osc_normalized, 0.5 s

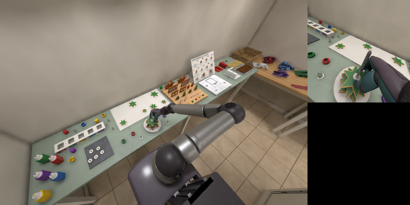R 423 -150 99, -6 37 -93, 99 16 0, 10, tips 15 29 124, 15 64 125, 6 45 63, -10 43 56, -22 42 51. Base. Camera 6 109 889, 55 -36 -76, -55 -84 0

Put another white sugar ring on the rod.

[0.000, 0.000, 0.000, 0.000, 0.000, 0.000, 0.75, -0.008, -0.078, 0.019, -0.010, 0.084, 0.020, 0.000, 0.000, 0.000, 0.000, 0.000, 0.000, 0.000, 0.000, 0.000, 0.000, 0.000, 0.000]
